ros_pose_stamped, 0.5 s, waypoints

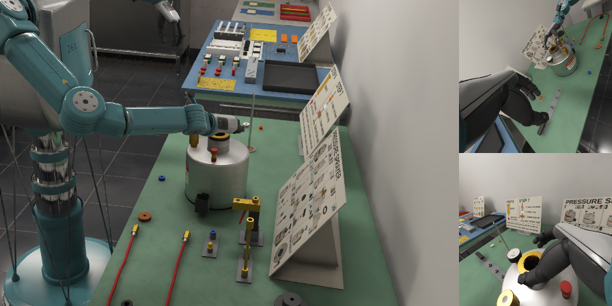R 565 -31 239, -22 77 -60, 97 26 -1, 74, tips 15 2 124, 24 91 125, 6 91 125. L 332 334 388, 0 0 -100, -86 51 0, 40, tips 15 -19 125, 24 -74 125, 6 -74 125. Base. Camera 678 -1330 868, -5 88 -48, 99 10 6
right_pose: {position: {x: 0.5652, y: -0.0314, z: 0.2392}, orientation: {x: -0.547, y: -0.709, z: -0.265, w: 0.357}}
right_gripper: {position: 0.0740}
right_thumb: {thumb_x: 0.0150, thumb_y: 0.0022, thumb_z: 0.1243}
right_index: {index_x: 0.0240, index_y: 0.0913, index_z: 0.1250}
right_middle: {middle_x: 0.0064, middle_y: 0.0911, middle_z: 0.1251}
left_pose: {position: {x: 0.3320, y: 0.3344, z: 0.3883}, orientation: {x: -0.497, y: 0.868, z: 0.001, w: 0.000}}
left_gripper: {position: 0.0399}
left_thumb: {thumb_x: 0.0152, thumb_y: -0.0191, thumb_z: 0.1245}
left_index: {index_x: 0.0236, index_y: -0.0741, index_z: 0.1253}
left_middle: {middle_x: 0.0060, middle_y: -0.0740, middle_z: 0.1250}
base: {forward: 0.0000, left: 0.0000, turn_left: 0.000}

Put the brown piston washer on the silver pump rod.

right_pose: {position: {x: 0.5682, y: -0.0432, z: 0.2622}, orientation: {x: -0.546, y: -0.709, z: -0.265, w: 0.357}}
right_gripper: {position: 0.0760}
right_thumb: {thumb_x: 0.0151, thumb_y: 0.0009, thumb_z: 0.1243}
right_index: {index_x: 0.0239, index_y: 0.0924, index_z: 0.1250}
right_middle: {middle_x: 0.0059, middle_y: 0.0922, middle_z: 0.1250}
left_pose: {position: {x: 0.3320, y: 0.3344, z: 0.3884}, orientation: {x: -0.497, y: 0.868, z: 0.001, w: 0.001}}
left_gripper: {position: 0.0396}
left_thumb: {thumb_x: 0.0152, thumb_y: -0.0187, thumb_z: 0.1245}
left_index: {index_x: 0.0236, index_y: -0.0742, index_z: 0.1253}
left_middle: {middle_x: 0.0060, middle_y: -0.0744, middle_z: 0.1251}
base: {forward: 0.0001, left: 0.0000, turn_left: 0.000}
